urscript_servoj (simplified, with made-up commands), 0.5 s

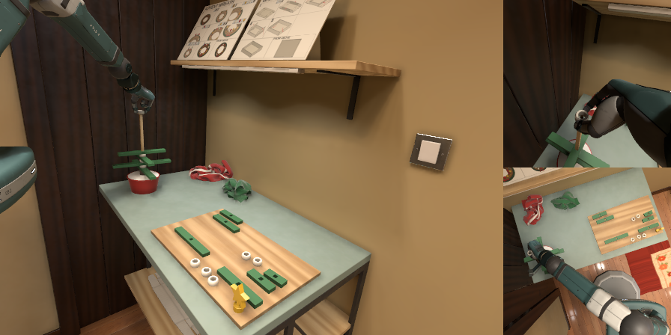R joints -58 30 94 8 47, 395 597 361, -20 51 -84, 93 38 1, 11, tips 17 29 124, 15 66 125, 6 45 62. Torso joints 756. Base. Camera 413 -659 520, 35 88 -30, 93 -35 8
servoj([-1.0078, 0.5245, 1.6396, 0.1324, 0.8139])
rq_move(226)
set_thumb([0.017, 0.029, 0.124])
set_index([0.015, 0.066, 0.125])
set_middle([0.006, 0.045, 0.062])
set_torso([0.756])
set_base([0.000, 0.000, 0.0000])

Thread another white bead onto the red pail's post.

servoj([-1.0082, 0.6454, 1.6810, -0.0295, 0.8146])
rq_move(255)
set_thumb([0.018, 0.040, 0.122])
set_index([0.016, 0.055, 0.122])
set_middle([0.006, 0.044, 0.063])
